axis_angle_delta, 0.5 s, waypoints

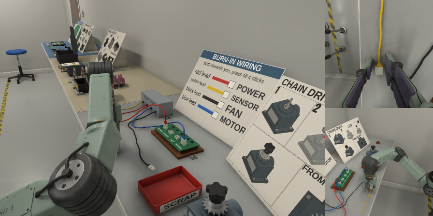R 619 248 870, 2 -8 -100, 96 26 0, 27. Camera 578 -444 1296, 28 88 -39, 95 -30 0

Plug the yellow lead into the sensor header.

position: -0.1 0.0 0.0; rotation: -0.03 -0.98 -0.18 0.4; gripper: 0.0
